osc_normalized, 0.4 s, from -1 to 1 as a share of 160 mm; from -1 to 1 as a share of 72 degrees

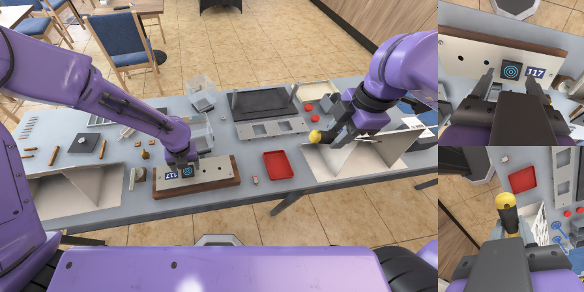R 379 -300 318, 0 0 -100, 100 0 0, 32. L 391 118 120, 0 0 -100, -18 98 0, 68. Base. Head 0 57. Camera 121 0 682, 54 0 -84, 0 -100 0

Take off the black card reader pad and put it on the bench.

[0.000, 0.000, 0.000, 0.000, 0.000, 0.000, 0.53, -0.007, -0.002, -0.124, 0.000, 0.000, 0.000, -0.45, 0.000, 0.000, 0.000, 0.000, 0.000]
